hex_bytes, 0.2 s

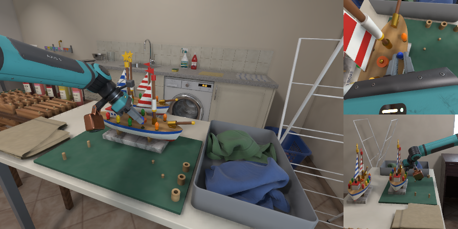R -114 291 607, 68 73 9, 13 0 -99, 16. Base. Camera 443, 2 40 92, 100 -5 0

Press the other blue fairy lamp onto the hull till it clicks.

7EC7FF815800800800FFF800800800
